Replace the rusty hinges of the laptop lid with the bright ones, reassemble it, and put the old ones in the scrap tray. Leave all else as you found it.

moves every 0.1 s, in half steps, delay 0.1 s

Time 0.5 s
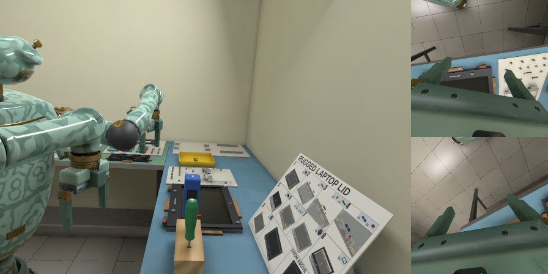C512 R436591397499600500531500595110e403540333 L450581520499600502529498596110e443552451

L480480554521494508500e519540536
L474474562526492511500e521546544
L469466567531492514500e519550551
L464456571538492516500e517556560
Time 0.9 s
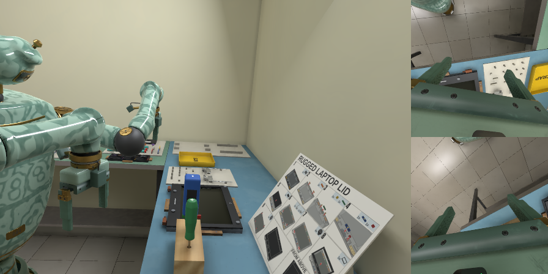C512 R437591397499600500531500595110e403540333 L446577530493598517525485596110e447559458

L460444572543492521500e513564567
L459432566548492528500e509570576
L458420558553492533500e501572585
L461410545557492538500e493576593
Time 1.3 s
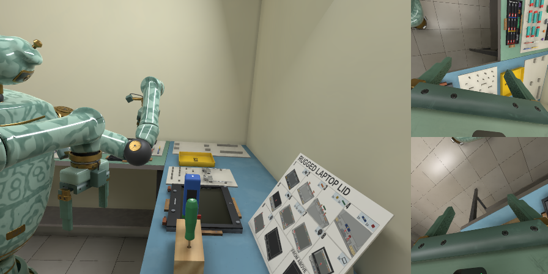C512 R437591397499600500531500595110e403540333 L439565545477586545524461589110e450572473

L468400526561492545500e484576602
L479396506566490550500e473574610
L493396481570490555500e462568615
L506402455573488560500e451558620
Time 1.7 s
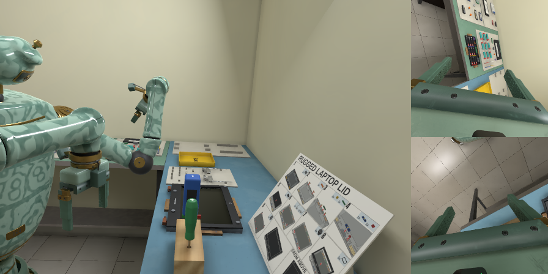C512 R437591397499600500531500595110e403540333 L432544551451548573536435567110e447587493

L515412427580482560500e444544622
L516428398588474552500e438524626
L508448369600468538500e438500626
L492476342616466519500e442478623
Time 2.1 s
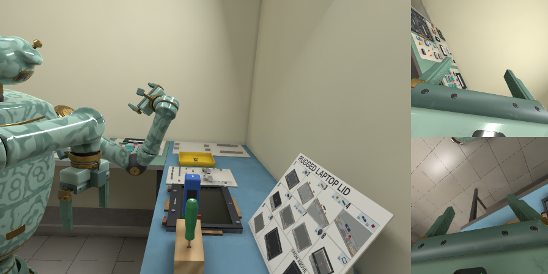C512 R437591397499600500531500595110e403540333 L435525536435479573560426532110e436596519

L470512321630468498500e448454615
L450556317643472478500e453434605
L436598335649480461500e461422588
L436628373644484452500e468422570
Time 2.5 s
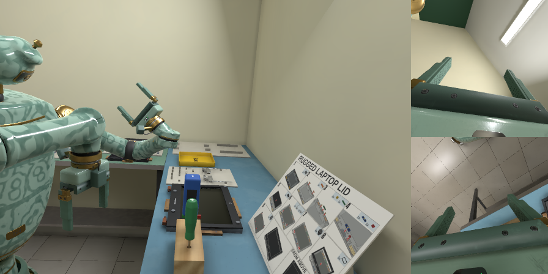C512 R437591397499600500531500595110e403540333 L430527500424436512560424474110e425588542

L450642414633486447500e474428553
L474644451620484447500e480434539
L496640478610482448500
L515630502602478448500
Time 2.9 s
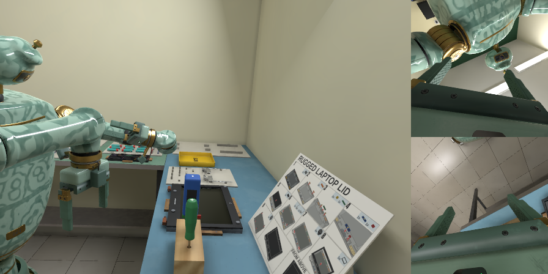C512 R437591397499600500531500595110e403540333 L420556480411483459545462419110e419573554

L535618521596472450500
L553604539588466452500
L565590552580464454500
L572574563573462456500
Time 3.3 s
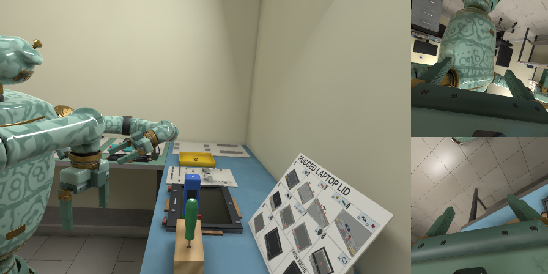C512 R437591397499600500531500595110e403540333 L427582483425546452556505417110e415564559

L574558570567460458500
L573542575559460458500
L571528573551462460500
L567516572546464464500
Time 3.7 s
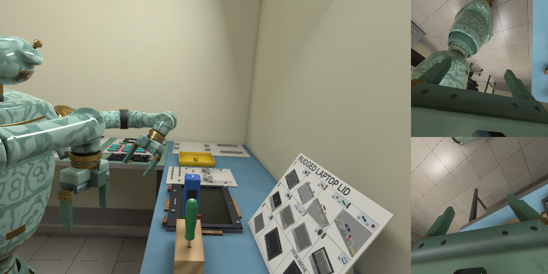C512 R437591397499600500531500595110e403540333 L442595498458585468581520445110e411557562

L559506568539466468500
L549498563532470472500
L541494555526474474500
L534492546523480477500
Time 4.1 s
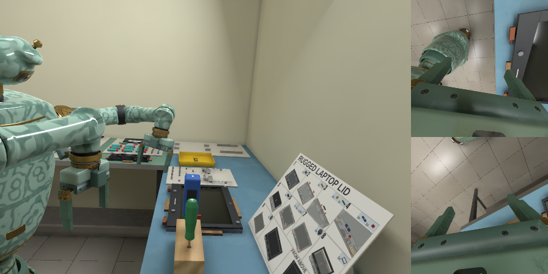C512 R437591397499600500531500595110e403540333 L455597513485598487596511473110e407553564

L527492536518484482500
L517492524511488488500
L508494514507494494500
L502498506
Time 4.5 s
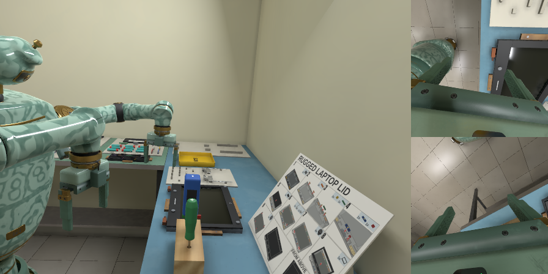C512 R437591397499600500531500595110e403540333 L462596521499600499599501486110e405551564

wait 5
L498498501
hold
hold
hold
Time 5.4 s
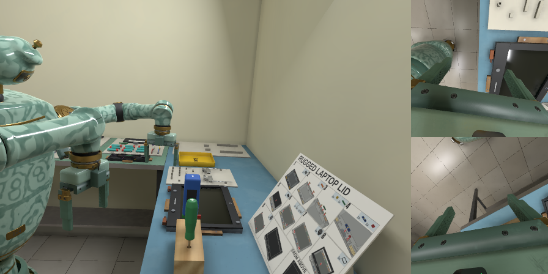C512 R437591397499600500531500595110e403540333 L462595522500600500599500487110e405551565

R498494501e499490502 L498494501
R496482501e490462503 L498482501499500498500e496484501
R496464501499500498500e481434507 L496464501e496472501
R496448501e478420510 L496450499e498470501
R498442501e477418513 L498444499e503474497
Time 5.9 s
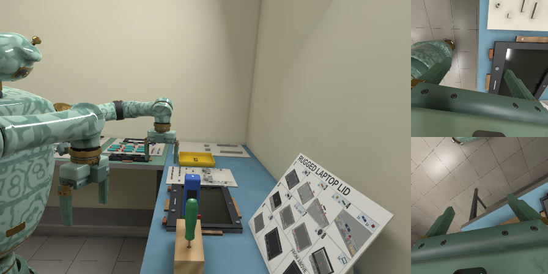C512 R436587397500600500531500595110e401533334 L462591522500600500599500487110e404548565

R499446498e479426512 L500446500e505480496
R501460498e484446509 L500460500e503484495
R500466500e486452510 L499466498e503482495
R500468500e487450512 L500468500e501476496
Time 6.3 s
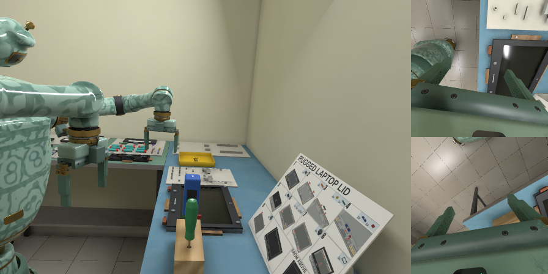C512 R436577397500600500531500595110e397518337 L461581522501600500599499487110e405543564

R500478500e490458509 L500476500e501478496
R500494500501500502500e495480505 Le501490498
L502500499
L502500499
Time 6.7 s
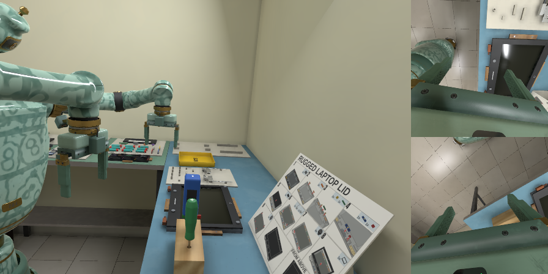C512 R436572397499600500531500595110e395509339 L461576522501600500599499487110e405539563

hold
L496496501500500500500
R498484499 L498498501
R500454500
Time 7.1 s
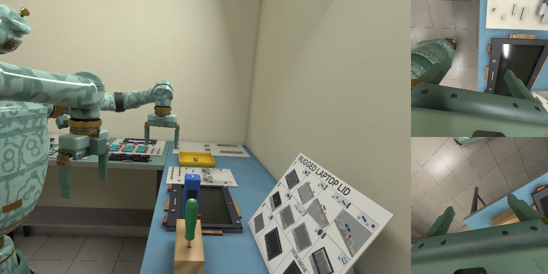C512 R436572397499600500531500595110e395510339 L462576522500600500599500487110e405539563

R500430500
R498430501
R498446501
R500472500
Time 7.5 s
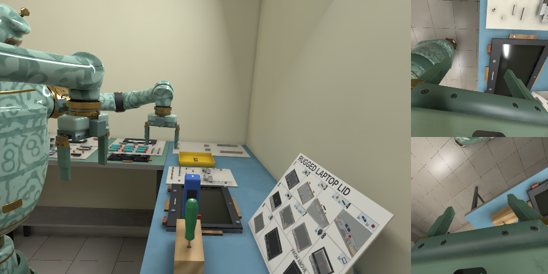C512 R436561397499600500531500595110e393503340 L462576522500600500599500487110e405539563

hold
hold
hold
B501500501
B503500502
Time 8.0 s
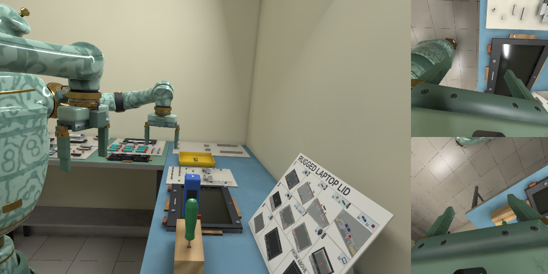C512 R436557397499600500531500595110e392501340 L462576522500600500599500487110e405539563

B505501505
B507501507
B509501509
B511501511
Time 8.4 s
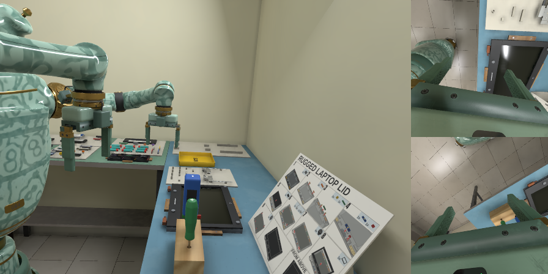C512 R439557398499600500530500595110e396501341 L463576523500600500599500488110e406539564

B513502513
B515502515
B517502516
B519502518
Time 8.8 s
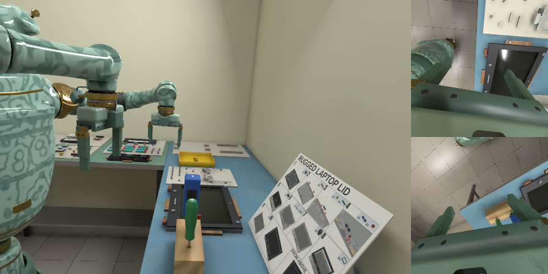C512 R446557401499600500526500597110e405501342 L465576527500600500600500492110e406539566

B520502520
B522503521
B523503522
B525503524
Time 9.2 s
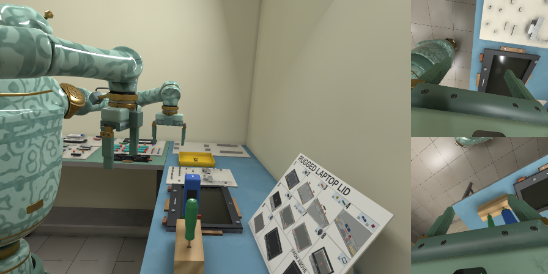C512 R456557406499600500520500598110e419501345 L468576533500600500600500498110e408539568

B526503525
B526504526
B527504526
B528504527
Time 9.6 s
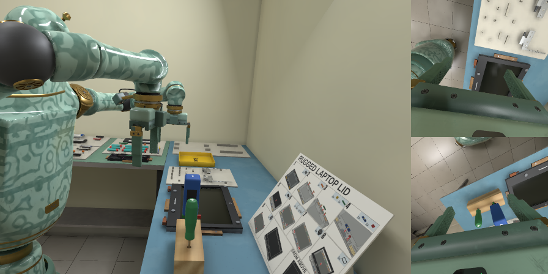C512 R470557413499600500513500599110e437501350 L472576541500600500600500505110e409539571

B528504528
B528504528
B529503527
B529503527
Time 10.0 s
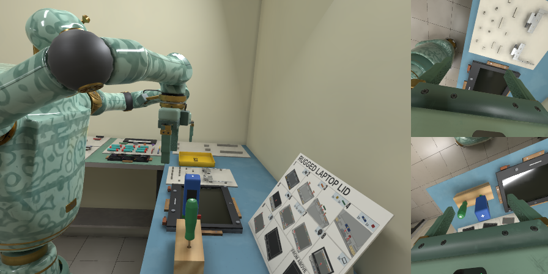C512 R484557423499600500505500600110e456501357 L475576550500600500599500513110e410539576

B528504528
B527504527
B527504526
B526503526
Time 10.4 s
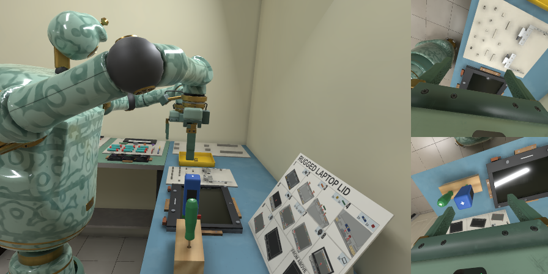C512 R497557433499600500497500600110e474501365 L478576559500600500598500521110e411539579

B525503525
B524503523
B524503522
B522503521
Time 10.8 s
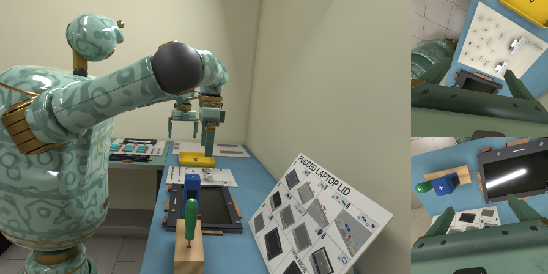C512 R508557444499600500490500599110e490501374 L480576568500600500596500528110e412539583

B520503520
B518502518
B517502516
B515502514
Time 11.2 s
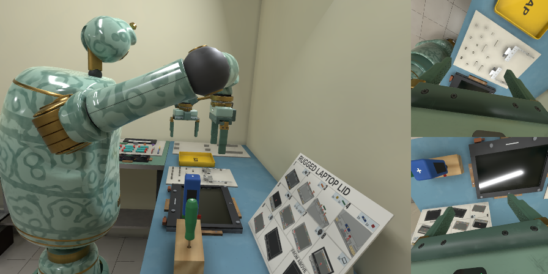C512 R516557453499600500484500599110e503501382 L481576575500600500594500534110e412539586

B513502513
B511501511
B509501509
B507501506
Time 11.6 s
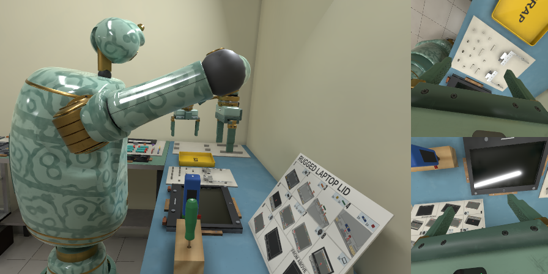C512 R521557459499600500480500598110e511501388 L481576580500600500593500538110e412539588

B504500504
hold
hold
hold
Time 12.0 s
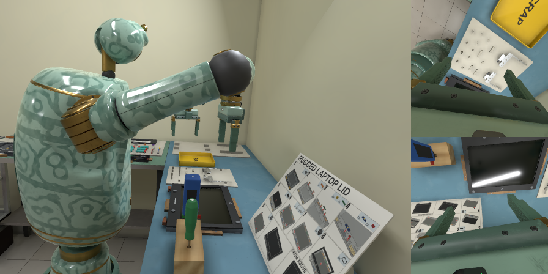C512 R523557461499600500478500598110e514501390 L482576581500600500592500539110e412539589

hold
R501504504500500500460 L501502496500500500460
R506528519504502501460 L507510467500500500460
R510556537509504502460 L513522438500500500460
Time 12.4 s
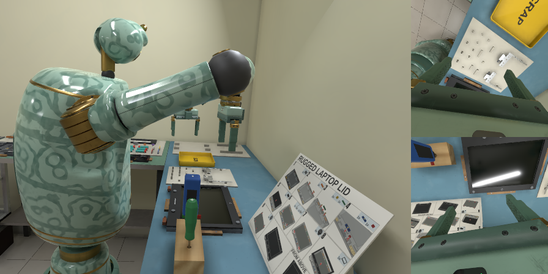C512 R523557461499600500479500598089e514501390 L482576581500600500592500539109e412539589

R516574549513506502460 L522532419500500500460
R518582555515506502460 L527536411500500500460
R517584558515508502463 L533536412500500500487e561540489
R515584558515508502500 L540538416e569528486
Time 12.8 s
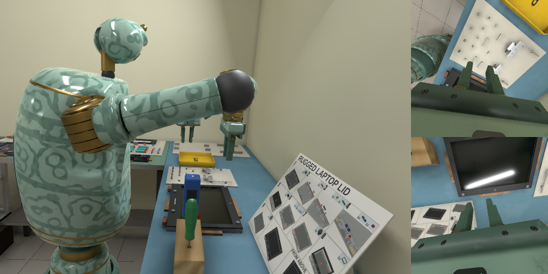C512 R526572471498600508482492598028e518512395 L486583565500600501592500539029e420547588

R517584560515506500500 L550538421e574522483
R519584559516506499500 L560540427e579522477
R518584557517506501500 L569540435e583516472
R518584555517508501500 L573538442e580514469
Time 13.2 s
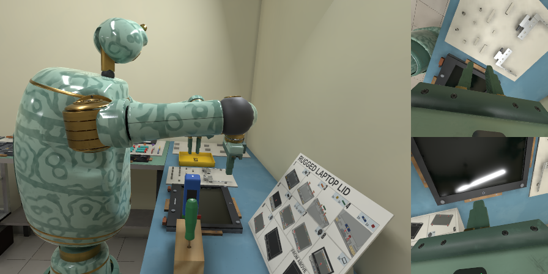C512 R530590483497598518487482598000e520526403 L496591548500600501592500539026e436553584

R517582551515508500500 L579538450e579510463
R513578546514506498500 L583538457e576510460
R509568531510504499500 L587538461e574506454
R504552513506502500500 L585538461e571504450
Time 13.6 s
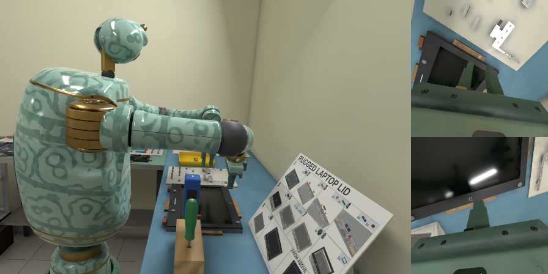C512 R534608494497596528492472596000e518541410 L513600537499600500592501539026e454555576

R501526504504502499500 L579534465e564504448
L568534470e555502453
L544536481e532506468
R500498500 L519536493
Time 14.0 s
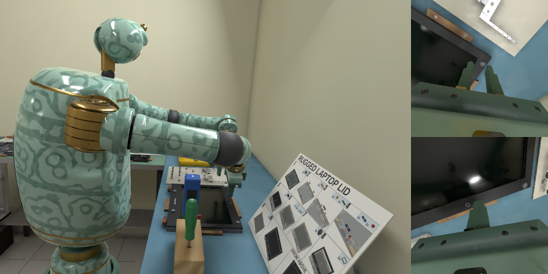C512 R534615496498595530494469595000e517546411 L530607529499600500592501539026e468555565

L504524501
hold
hold
hold
